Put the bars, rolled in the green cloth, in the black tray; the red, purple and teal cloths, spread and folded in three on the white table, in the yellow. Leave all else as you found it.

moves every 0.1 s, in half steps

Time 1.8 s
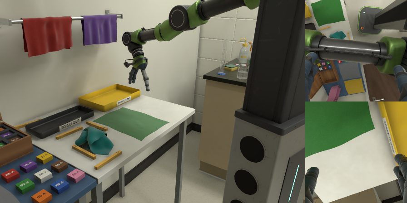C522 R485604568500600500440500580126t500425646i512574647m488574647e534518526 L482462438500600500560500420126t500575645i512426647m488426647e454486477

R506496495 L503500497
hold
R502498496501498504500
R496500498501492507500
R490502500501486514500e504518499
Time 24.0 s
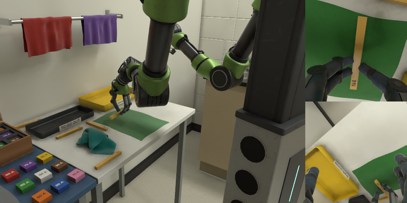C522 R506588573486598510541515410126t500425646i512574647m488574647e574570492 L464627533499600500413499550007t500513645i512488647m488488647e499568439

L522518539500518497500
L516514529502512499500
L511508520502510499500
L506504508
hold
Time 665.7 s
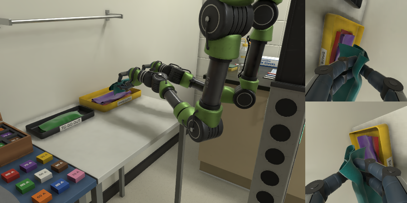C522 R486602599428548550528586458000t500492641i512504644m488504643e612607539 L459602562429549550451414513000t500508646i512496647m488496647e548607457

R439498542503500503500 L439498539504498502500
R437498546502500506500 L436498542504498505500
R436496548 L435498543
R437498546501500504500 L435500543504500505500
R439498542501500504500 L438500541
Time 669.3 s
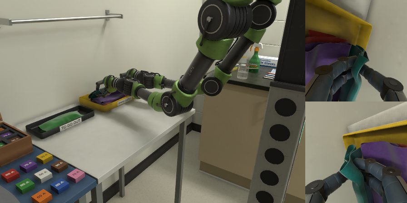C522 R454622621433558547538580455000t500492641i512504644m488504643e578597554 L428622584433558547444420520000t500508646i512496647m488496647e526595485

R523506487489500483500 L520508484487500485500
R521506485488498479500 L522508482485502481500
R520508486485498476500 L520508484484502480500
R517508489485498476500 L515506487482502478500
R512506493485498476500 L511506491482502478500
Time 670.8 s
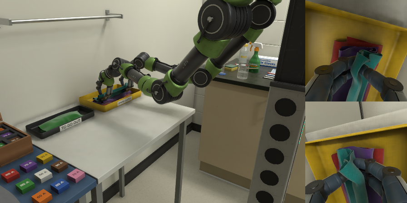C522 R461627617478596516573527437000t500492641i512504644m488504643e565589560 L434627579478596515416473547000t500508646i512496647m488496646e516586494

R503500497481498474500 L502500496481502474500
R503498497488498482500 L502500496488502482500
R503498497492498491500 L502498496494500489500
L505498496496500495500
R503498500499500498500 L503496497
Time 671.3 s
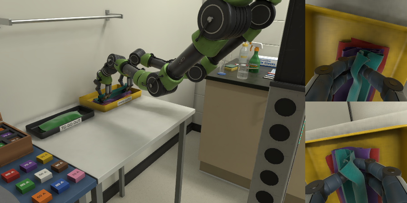C522 R461627616488599508576514437000t500492641i512504644m488504643e559583564 L435627579488599508414486550000t500508646i512496647m488496646e511580498

R503498500
hold
hold
R500498500499500498500 L499500498499500498500
R497500503497500497500 L496500501497500497500
R492500506496500495500 L491502505496500495500
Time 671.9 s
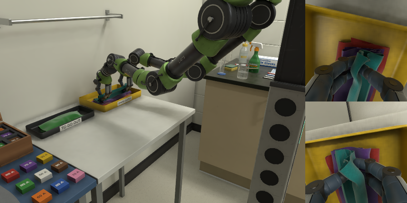C522 R460628617490599507576512437000t500492641i512504644m488504643e558582565 L434628579490599507414488550000t500508646i512496647m488496646e511579499

R491502508496500493500 L489502506496500493500
R491502508495500491500 L489500506495500491500
R494500505494500489500t500518490i500485492m500486492 L493500504494500489500m500524486
R498498501492502491500t500515493i500488494m500489494 L497498500492500491500t500476486i500518490m500517491
R502496499494502492500t500513494i500490495m500490495 L502498499494500492500t500490495i500505496m500506497
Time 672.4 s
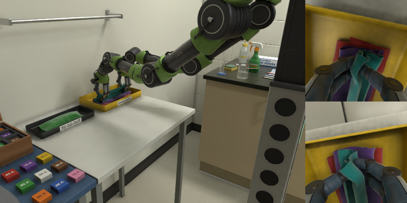C522 R459628618497600502577504436000t500492641i512504644m488504644e553576568 L432628581497600502414496550000t500508646i512496647m488495647e506572503

R505496496494500492500t500509497i500494497m500495497 L506498495494500492500t500505499i500492499m500492500
R508498494494500492500t500498502i500505501m500505501 L507496496494500492500t500502500i500495500m500496500
R508498494494500492500t500491504i500512503m500512503 L509498495494500492500t500511500i500488500m500488500
R506496492495500494500t500490504i500512503m500512503 L509496495496500493500t500506500i500494500m500494500
R506496492496500493500t500488503i500513502m500512502 L511496494496500493500t500509500i500491500m500491500
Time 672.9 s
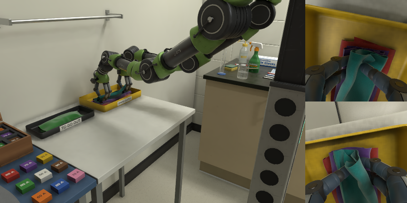C522 R460628617502600498577497436013t500484645i512514647m488514646e551573569 L434628580502600498414503550013t500516645i512486646m488485646e504568506

R508496491496500493500t500494501i500506501m500506501 L509496492496498493500t500503500i500497500m500497500
R508496491496500493500t500494500i500506500m500506500 L511496494495498494500t500506500i500493500m500493500
R511496491495500494500t500497500i500503500m500503500 L511496494495500494500i500496500m500496500
R509494492496500495500t500495500i500505500m500505500 L512494493495500494500t500506500i500494500m500494500
R512494493496500495500t500497500 L512494493496500495500
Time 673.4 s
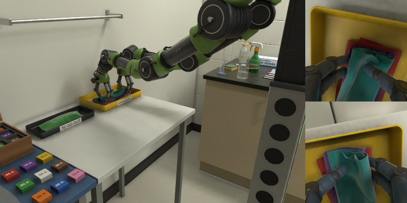C522 R461628615507600495576491436029t500476646i512522647m488522647e550571569 L436628579507600495414509550028t500523645i512478646m488478647e503566507

R509494492496500495500t500495500i500505500m500505500 L511494491496500495500t500506500i500494500m500494500
R509494492496500495500t500497500i500503500m500503500 L509494492496500495500t500504500i500496500m500496500
R509496492496500495500t500495500i500505500m500506500 L509494492498500494500t500505500i500494500m500494500
R508496494496500495500t500497500i500503500m500503500 L508496494i500496500m500496500
R506496495t500494500i500506500m500506500 L506498495497500497500t500505500i500495500m500495500
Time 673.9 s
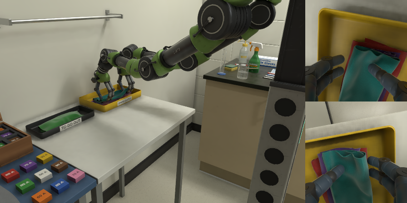C522 R463627614511599492576487436040t500471646i512528647m488528647e549571570 L437627578511599493414513549041t500530645i512471647m488471647e503566507

R505496496 L506498495i500496500m500496500
hold
hold
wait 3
R503498497
R503496497 L503496497
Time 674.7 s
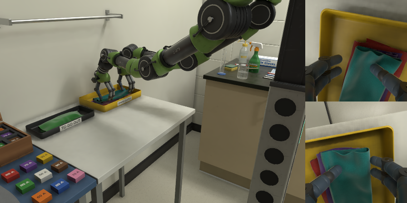C522 R463627614511599492576486436048t500467646i512532647m488532647e549570570 L438627578511599492414514549047t500533645i512468647m488468647e503565507

hold
hold
R503498497
hold
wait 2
R503492497m500501500 L502492496501500502500t500501500
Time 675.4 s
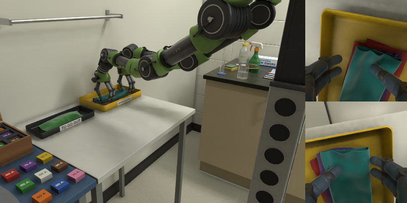C522 R463627614511599492576486436048t500467646i512532647m488532647e549571569 L438627578511599492414514549047t500533645i512468647m488468647e503565507

R503486497501500502500t500499500i500501500 L502486496t500502500i500499500m500499500
R503478497503500503500 L502478496504500505500
R502470499505500506500t500498500i500502500m500502500 L502470499505500506500t500502500i500498500m500498500
R502464499506500508500 L503464497506500508500
R503462497506500508500t500497500i500503500m500503500 L503462497506500508500t500503500i500497500m500497500
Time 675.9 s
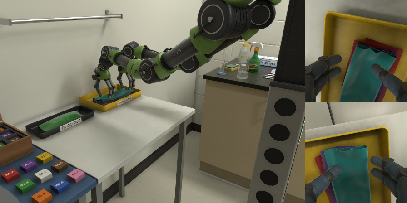C522 R463622614508600494576490436051t500465646i512533647m488533647e551573569 L438622578508600494414510550051t500535645i512467646m488467647e505569505

R507462496509500511500m500503500 L506462495507500512500i500497500m500497500
R509460495510500515500t500497500i500504500m500503500 L508460494509500514500t500504500i500496500m500496500
R515458493512500518500t500497500i500504500m500504500 L511458488512500518500i500496500m500496500
R519454492515500521500t500497500 L514454486515500521500t500504500i500496500m500496500
R521456491516500523500t500496500i500504500m500504500 L516456482516500523500t500504500i500496500m500496500
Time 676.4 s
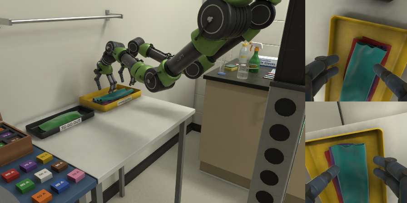C522 R465613613496600502576504436059t500461646i512538647m488538647e557580565 L439614576496600502413496550060t500539645i512462646m488462647e510577500

R521458491516500523500t500496500m500504500 L516458482516500523500t500504500i500496500m500496500
R519466492512500518500t500495500i500505500m500504500 L513466484514500520500t500504500i500496500m500496500
R515476493510500512500t500497500m500503500 L511476488509500514500
R507486496506500508500 L506486492506500508500
R503494497 L503494497503500503500
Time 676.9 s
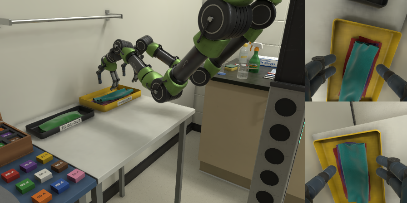C522 R468607612483598512575520437069t500456646i512543647m488542647e564588561 L441607574483598512415480549069t500544645i512458646m488458647e516585495

hold
hold
hold
R509494495501500502500t500497500i500503500m500504500 L508494491501500502500t500503500i500497500m500497500
R519488492503500503500t500495500i500504500m500505500 L514488483503500503500t500504500i500496500m500496500
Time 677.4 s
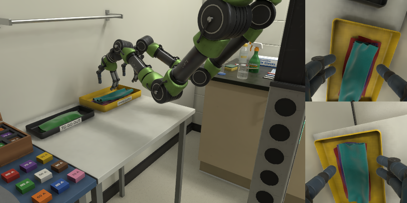C522 R468607612483598512575521437070t500456646i512543647m488543647e564588561 L441607574483598512415479549070t500545645i512457646m488457647e516586494

R536482484506500508500t500494500i500505500m500506500 L526482471506500508500t500505500i500494500m500494500
R550474479507500512500 L535474461507500512500i500496500m500496500
R564470474509500514500t500495500i500505500m500505500 L546470449509500514500t500505500i500494500m500494500
R572464472510500515500t500495500i500505500m500505500 L553464441510500515500i500496500m500496500
R577466468511500514500t500494500i500506500m500506500 L557464438510500515500t500506500i500494500m500494500
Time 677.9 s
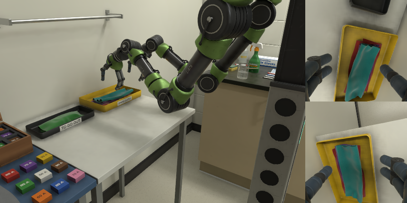C522 R479601608474595517572531438085t500448646i512550647m488550647e575595556 L449601565475595518417469547084t500551645i512450647m488450647e524594486

R579466467513500515500 L559466436510500515500t500504500i500497500m500496500
R577472468511500514500t500495500i500506500m500506500 L555472437510500515500t500506500i500494500m500494500
R574476470509500514500t500495500i500506500m500505500 L552478440509500514500t500504500i500496500m500496500
R571482470506500511500t500494499i500506499m500506499 L551482443509500511500t500506500i500493500m500494500
R571484470508500509500t500495499i500505499m500505499 L554484443508500509500t500504500i500496500m500496500
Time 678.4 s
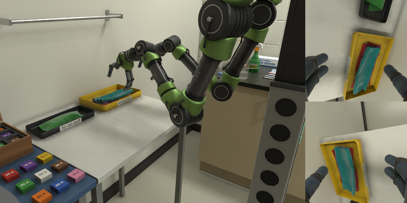C522 R495595602464590525568543441100t500441646i512558647m488558647e591603549 L460595552464590525422457544098t500558646i512443647m488443647e535602473

R574486468508500509500t500495500i500505500m500505500 L557486440508500509500t500506500i500494500m500494500
R579488467508500509500t500496500i500504500m500504500 L559488436506500511500
R582488464506500511500t500495500i500505500m500505500 L559488436506500511500t500506500i500494500m500494500
R580488465506500508500 L559488436505500509500
R577490468506500508500t500495500i500505500m500505500 L557490440506500508500t500505500i500495500m500495500
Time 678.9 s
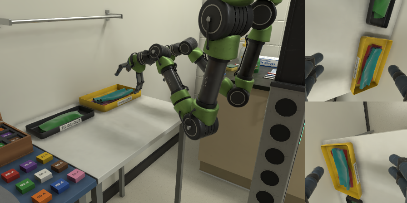C522 R512592595458586529565551444114t500434645i512565647m488565647e609607541 L472592539458586530425448542114t500566646i512435647m488435647e546606458

R571490470506500508500 L554490443505500506500t500504500i500496500m500496500
R562492472505500506500t500495500i500505500m500505500 L548492451505500506500t500505500i500495500m500495500
R555492476504500505500 L540492457502500506500t500504500i500496500m500496500
R542496481503500503500t500495500i500505500m500505500 L530496468501500504500t500505500i500495500m500495500
R528498487 L521498478503500503500t500503500i500497500m500497500
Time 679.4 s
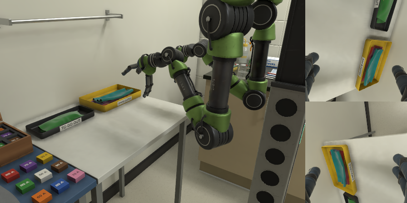C522 R525591589454582533562556446126t500427645i512572647m488572646e624607534 L482590529454582532428444540126t500573645i512428647m488427647e555607444

R515498493501500502500 L511498488
L505498493
hold
hold
hold
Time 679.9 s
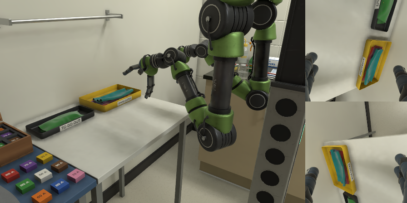C522 R526591588453582533562557446126t500425645i512574647m488574646e627607533 L483590527453582533428443540126t500575645i512426647m488426647e556607442

hold
hold
hold
hold
hold
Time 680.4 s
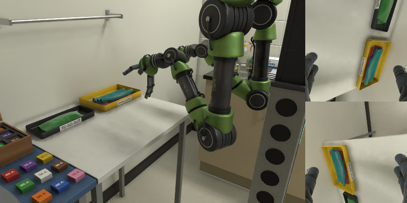C522 R526591588453582533562557446126t500425645i512574647m488574646e627607533 L483590527453582533428443540126t500575645i512426647m488426647e556607442

done
